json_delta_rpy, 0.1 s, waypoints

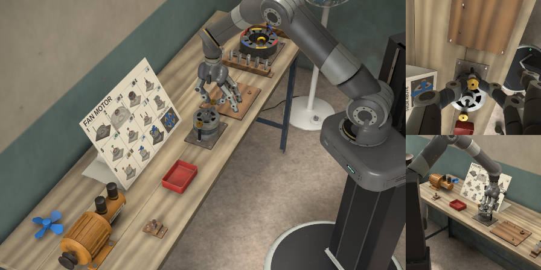R 311 -537 129, -2 1 -100, -74 67 2, 21, tips 0 -24 176, 30 95 176, 0 20 178, -30 95 176. Base. Camera 1038 910 1442, -31 -66 -68, -90 43 -1

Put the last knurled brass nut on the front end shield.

{"arm": {"position": {"x": 0.3, "y": -0.5, "z": -11.9}, "rotation": {"roll": 0.4, "pitch": 0.0, "yaw": -0.1}, "grip": 0.04, "thumb": {"thumb_x": 0.0, "thumb_y": 6.6, "thumb_z": -2.2}, "index": {"index_x": 0.0, "index_y": -0.3, "index_z": 0.1}, "middle": {"middle_x": 0.0, "middle_y": -11.8, "middle_z": -4.3}, "ring": {"ring_x": 0.0, "ring_y": 0.1, "ring_z": -0.1}}, "base": {"forward": -0.5, "left": 0.0, "turn_left": 0.0}}
